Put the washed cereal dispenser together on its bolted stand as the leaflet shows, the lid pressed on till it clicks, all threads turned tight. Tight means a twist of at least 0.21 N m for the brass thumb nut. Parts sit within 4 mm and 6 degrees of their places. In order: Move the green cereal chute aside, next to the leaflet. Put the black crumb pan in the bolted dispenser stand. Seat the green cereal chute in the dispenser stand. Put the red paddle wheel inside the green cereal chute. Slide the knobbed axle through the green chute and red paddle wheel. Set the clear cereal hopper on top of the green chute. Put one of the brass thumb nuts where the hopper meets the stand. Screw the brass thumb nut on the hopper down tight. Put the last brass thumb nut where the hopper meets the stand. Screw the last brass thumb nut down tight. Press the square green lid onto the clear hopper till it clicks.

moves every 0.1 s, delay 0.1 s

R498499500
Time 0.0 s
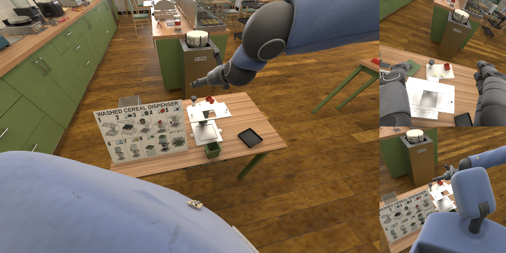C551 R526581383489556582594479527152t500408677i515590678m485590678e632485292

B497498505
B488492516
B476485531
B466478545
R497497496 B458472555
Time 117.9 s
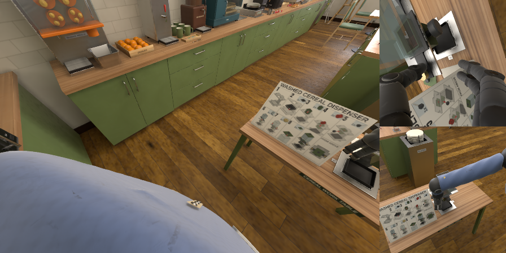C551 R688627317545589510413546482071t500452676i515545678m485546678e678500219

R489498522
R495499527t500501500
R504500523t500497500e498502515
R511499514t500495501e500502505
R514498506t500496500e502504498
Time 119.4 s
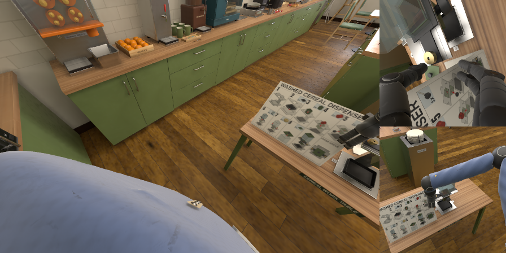C551 R693627328545589510413546481070t500453676i515545678m485546678e677500226

R505498479
R505499476t500503500
R503499479e504502480
R504499497t500505500e502503497
R504498517t500501500e503511512
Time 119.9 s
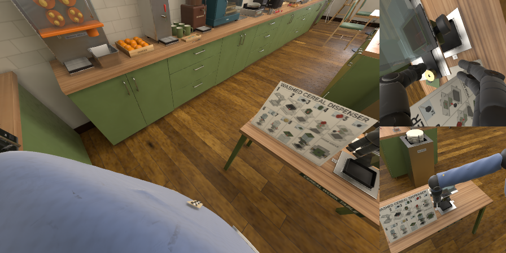C551 R696627319544589510413546481070t500453677i515545678m485546678e678501217

R497499526e504517520
R490500524
R488498511500500500500
R491497497
R498497485
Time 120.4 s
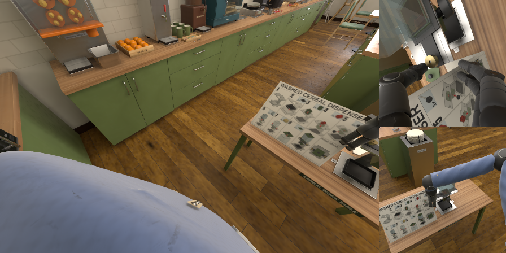C551 R693627327544589509413545481070t500453677i515545678m485546678e679505223

R504498479
R505499476
R503499479
R504499497t500505499
R505499516t500502500e498500516
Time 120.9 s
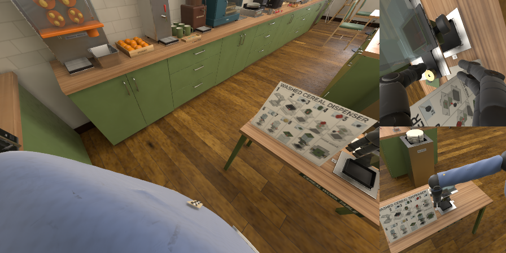C551 R696627319544589510413545481071t500452677i515545678m485546678e681506215

R497499526t500501500
R489498525t500499500
R488498512t500499500
R492498497
R499498485
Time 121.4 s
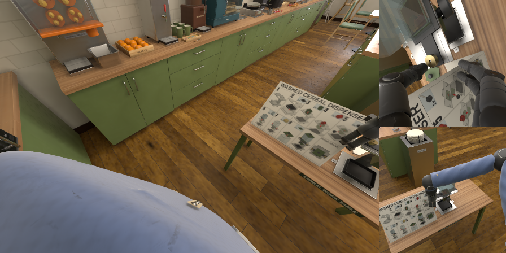C551 R694627328544589509413545481070t500453676i515545678m485546678e679505223

R504498479
R505499476
R503498479t500504500e503503480
R504498497t500505500e500500497
R504498517t500502500
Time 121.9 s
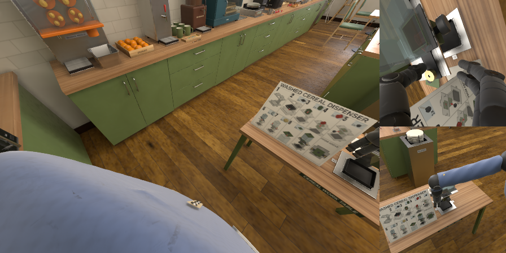C551 R696627318544589510413545481071t500452677i515545678m485546678e680505216

R497499527t500501500
R489499525t500499500
R488498511
R492497496
R499497485
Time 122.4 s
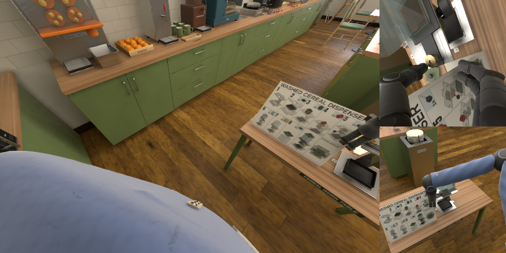C551 R694627327544589509413545481070t500453677i515545678m485546678e679505223

R504498479
R505499476
R503499480t500504499e504504480
R504499498t500504499e501501498
R504498516t500501500e499501514
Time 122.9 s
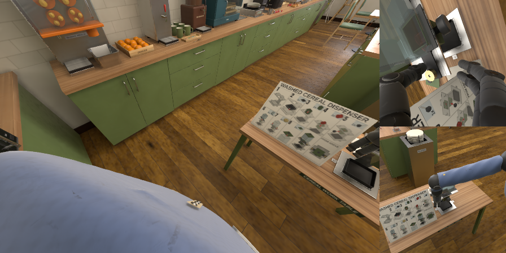C551 R696627319544589510413545481071t500453676i515545678m485546678e680506216

R497499526e497500525
R489499525e496499526
R488498512
R492497496
R499497485
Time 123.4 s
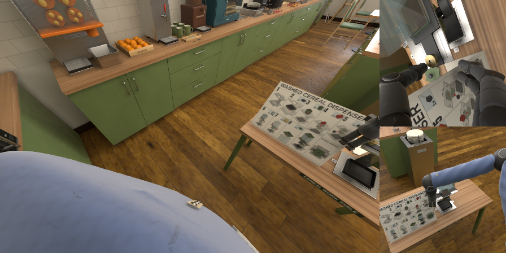C551 R694627327544589509413545481070t500453677i515545678m485546678e679505223

R504498479
R505499476
R503499480t500504500
R503499498t500504500
R504499516t500501500e498500515
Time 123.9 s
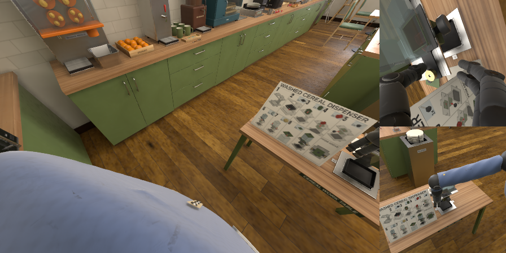C551 R696627319544589510413545481070t500453677i515545678m485546678e681506216

R497499526
R489498525
R488498511
R492497496
R499497485
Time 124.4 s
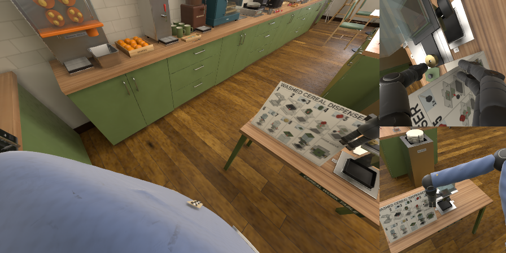C551 R694627327544589509413545481070t500453677i515545678m485546678e679505223

R504498480
R505499477
R503499479e504504480
R504499497t500504499e501501497
R504498516t500501500
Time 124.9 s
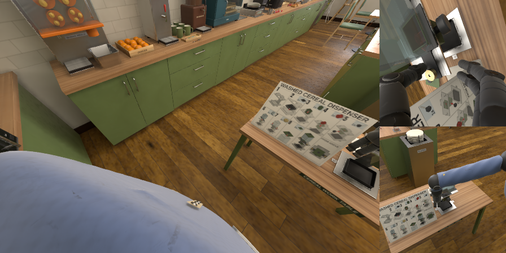C551 R695627319544589510413545481071t500452677i515545678m485546678e680506215

R497499526
R489499526
R489498516
R493497506
R497498501
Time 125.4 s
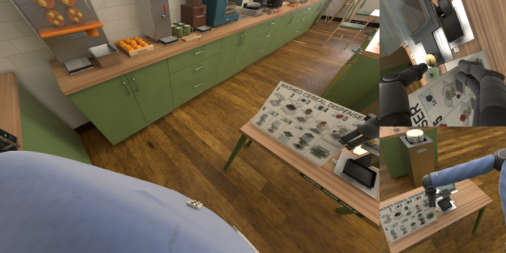C551 R694627329544589509413545481070t500453677i515545678m485546678e679505225

R498498501
hold
hold
hold
hold
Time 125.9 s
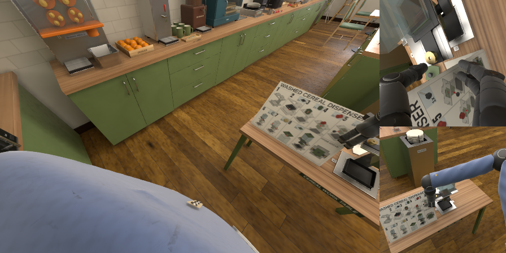C551 R693627330544589510413545481070t500453677i515545678m485546678e679505226

R498487499t500504500i500496500m500496500
R496476498501502501500t500512500i500488500m500488500e497489493
R488475488506514504500t500512500i500488500
R479480478511527507500t500512500i500488500m500488500
R477483473512532508500t500503500i500498500m500499500
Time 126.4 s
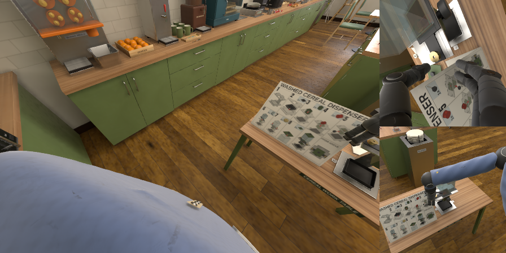C551 R690618326542590509409542497049t500464677i515535678m485536678e678501219

R477485473511533508500t500509498i500493499m500494499e502498478
R478487474511534509500t500501500i500499500m500499500e496486481
R478487475510534508500t500508498i500494499m500494499e496485480
R477487474509534508500t500500501i500499501m500498501e496487480
R478488473509534508500t500503500i500497500m500498500e495487479
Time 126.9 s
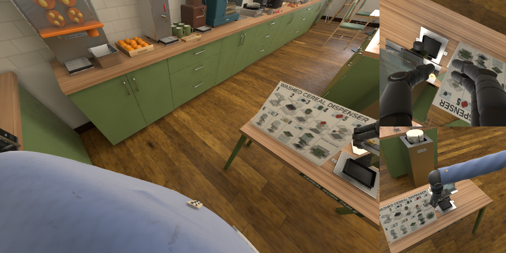C551 R678611312533594506424523561035t500472676i515529678m485530677e677495208

R479488473508535508500t500497501i500500501m500499501e498493477
R481488474507535508500e501502477
R489490478506535507500i500501500e498497480
R499492486505535507500t500499500e496492485
R512497502505536507500e499499500
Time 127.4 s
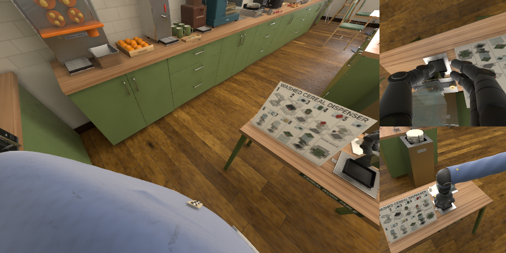C551 R670606299522598502477504597036t500470677i515528678m485529678e675490197

R524503518504536506500e504507515
R530508527503535506500e506511525
R532509530503535505500e505512528
R533510530503534504500e505514531
R534511532502532503500e504516535
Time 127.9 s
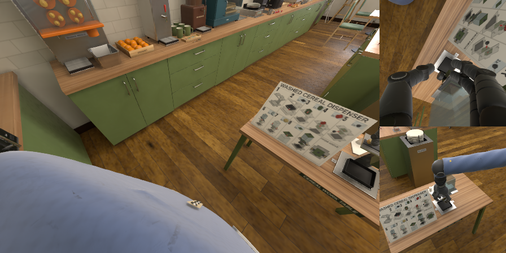C551 R685609310510599496545499589036t500470676i515529678m485529678e676495210

R535514533501528502500e503517539
R533516532501521501500e502518538
R520515520501508500500e502514523
R505513505501496499500
R498508498501492498500
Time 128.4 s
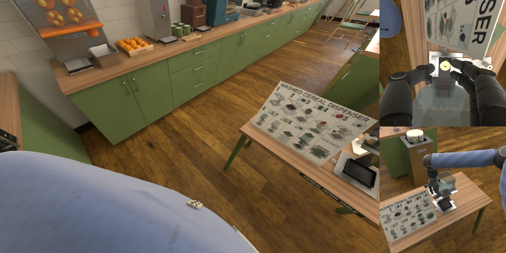C551 R700619324504600494574501568036t500470676i515529678m485529678e677501225

R498504498501493499500
R498502500
hold
hold
hold
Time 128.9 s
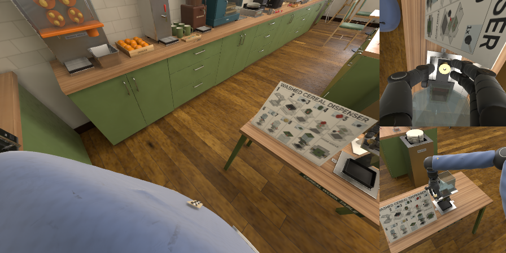C551 R700621324505600495568500573036t500470676i515529678m485529678e678502225

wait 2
R499498500t500505500i500495500m500494500
hold
Ri500495500
Rt500505500i500495500m500494500
Rt500505500i500495500m500494500
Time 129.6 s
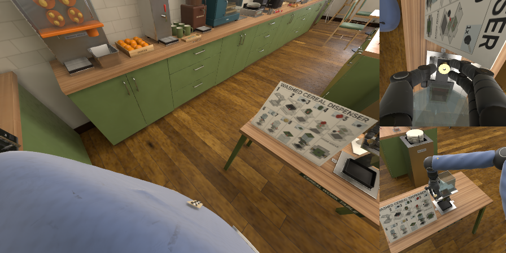C551 R700621324505600496568500573027t500474676i515524678m485523678e678502225

Ri500495500m500494500
Rt500505500i500494500m500500499
Rt500503499i500497499m500496498
Rt500510496i500492497m500490496
Rt500513494i500489495m500486495
R499498500500503500500
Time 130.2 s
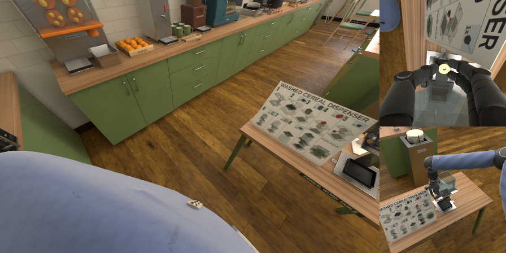C551 R700621324505600496568500573018t500480676i515520678m485521678e678502225

R499498500500508500500t500513495i500489496m500487496
R499498500500512500500
R499498500500516500500
R499498500500517500500e501505506
R499498500500517500500
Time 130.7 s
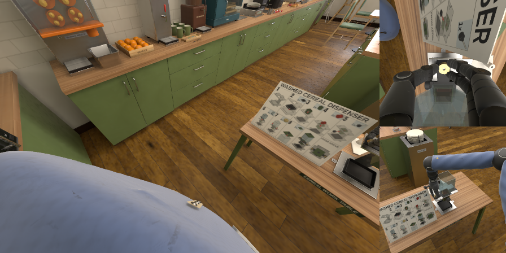C551 R700621324504600495582500557017t500480676i515519678m485519678e678504226

R498498500500513500500t500515494i500489496m500486495
R499498500500508500500t500514495m500487496
Rt500513495i500490497m500488496
Rt500514495m500487496
Rt500517493i500488496m500486495
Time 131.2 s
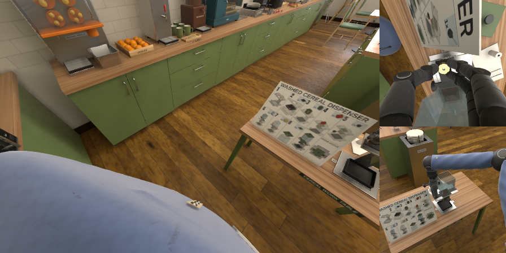C551 R700621324502600494590500543017t500480676i515519678m485519678e678505226

Rt500514495i500491497m500488496
hold
Rt500507497i500495498m500494498
Rt500501500i500499500m500499500
Rt500499500i500501500m500501500
R498498499t500498500i500503500m500503500
Rt500497500i500504500m500504500
Rt500494500i500506500m500506500
Rt500495500i500506500
Rt500497500i500504500
